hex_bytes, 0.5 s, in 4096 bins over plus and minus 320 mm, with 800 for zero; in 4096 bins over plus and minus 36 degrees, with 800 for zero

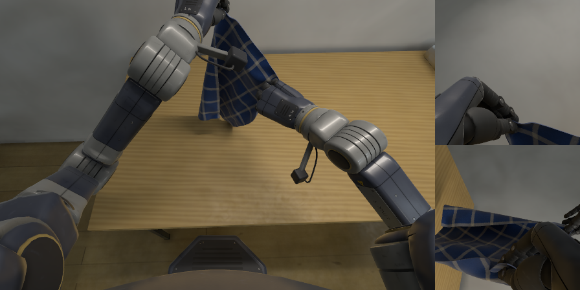R 124 408 359, 6 59 80, -92 -28 27, 0, tips 14 43 124, 21 50 126, 5 48 126, -12 47 121, -27 48 109. L 8 249 459, 30 61 73, -13 79 -60, 0, tips 15 -44 125, 22 -54 127, 4 -48 126, -12 -47 122, -28 -49 109. Base. Head 0 60. Camera 1478, 0 87 50, 100 0 0

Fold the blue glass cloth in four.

7A880674A6939D085CFFF8008008008008008008008008008008008008008008007F680E7F87E99318B1FFF800800800800800800800800800800800800800800800800800800800800
